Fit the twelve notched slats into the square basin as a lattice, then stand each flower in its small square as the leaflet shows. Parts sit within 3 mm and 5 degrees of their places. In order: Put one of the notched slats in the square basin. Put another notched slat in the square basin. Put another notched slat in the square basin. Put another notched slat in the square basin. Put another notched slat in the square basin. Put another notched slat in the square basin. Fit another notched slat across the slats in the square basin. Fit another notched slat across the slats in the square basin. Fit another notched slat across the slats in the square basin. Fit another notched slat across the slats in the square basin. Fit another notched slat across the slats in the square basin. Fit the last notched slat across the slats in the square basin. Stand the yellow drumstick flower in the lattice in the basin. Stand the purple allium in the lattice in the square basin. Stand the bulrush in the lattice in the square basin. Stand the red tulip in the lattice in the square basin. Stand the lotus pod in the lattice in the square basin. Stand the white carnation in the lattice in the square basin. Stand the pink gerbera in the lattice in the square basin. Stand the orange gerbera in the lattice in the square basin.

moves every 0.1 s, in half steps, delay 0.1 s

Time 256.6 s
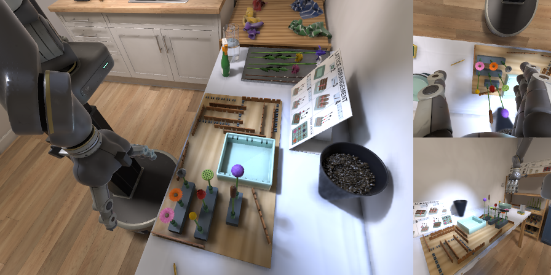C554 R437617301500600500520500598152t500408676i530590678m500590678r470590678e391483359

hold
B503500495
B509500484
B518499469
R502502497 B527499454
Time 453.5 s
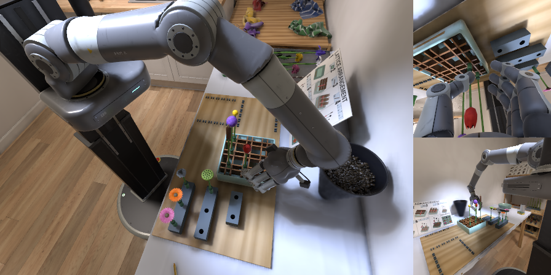C554 R523671329451585521441485421030t500472676i530526678m500526678r470526678e487549343

R417522460501468498500
R421514476501470498500
R438506491498478499500
R462500498498486499500
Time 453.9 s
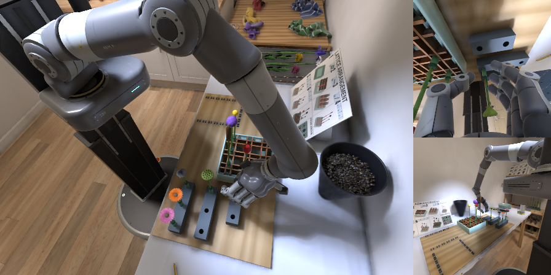C554 R504676320449585510461487409030t500472676i530526678m500526678r470526678e483540340

R484498500500492500500
R493500500
hold
hold
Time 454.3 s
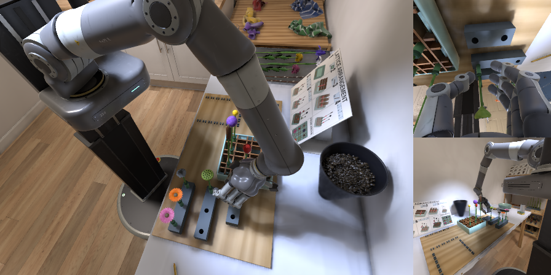C554 R499677320449586506467487406030t500472676i530526678m500526678r470526678e482537341

hold
R491498504i500499500m500499500
R479498508499500502500t500503499i500497499m500497499r500498500
R469498512t500503500i500496500m500496500r500497500
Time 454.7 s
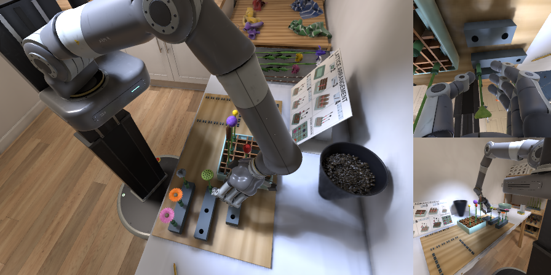C554 R497676320449586506467487407030t500472676i530526678m500526678r470526678e482536341

R463498515t500502500i500498500m500498500r500499500
R456498518t500505499i500497499m500497499r500498499
R458498519t500500501i500499500m500499500r500499500
R467500515t500503499i500497499m500497499r500498499
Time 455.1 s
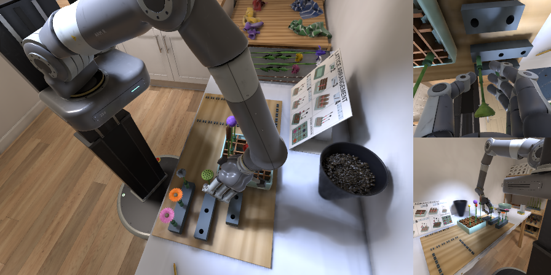C554 R489676324448585506467486407023t500476675i530522678m500522678r470523678e481532342

R479500508t500501501i500499501m500499501r500498501
R489500503t500502499i500499500m500499500r500499500
R495500501t500500501r500499501
hold
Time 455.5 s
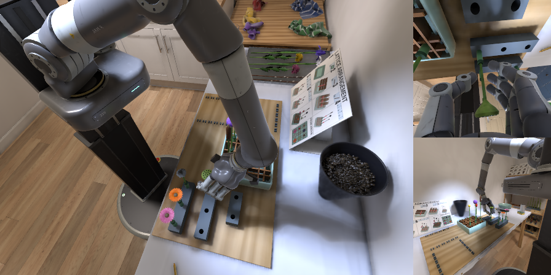C554 R485676325448585506467486407020t500477675i530521678m500521678r470522678e480529343

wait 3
Rt500506500i500496500m500495500r500494500
hold
Ri500496500
Rt500506500i500496500m500495500r500494500
